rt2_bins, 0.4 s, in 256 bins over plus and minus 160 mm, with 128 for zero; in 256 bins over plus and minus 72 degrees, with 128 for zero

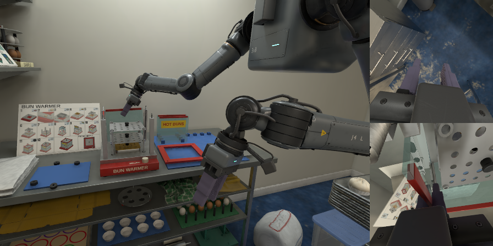R 616 -532 238, 51 13 -85, -24 97 0, 8. L 296 225 208, 34 0 -94, -67 -70 -25, 42. Base. Camera 402 621 482, -12 -96 -25, -99 11 5

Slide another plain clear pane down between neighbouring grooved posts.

0 128 128 118 128 128 128 255 128 128 128 128 128 128 142 128 128 128
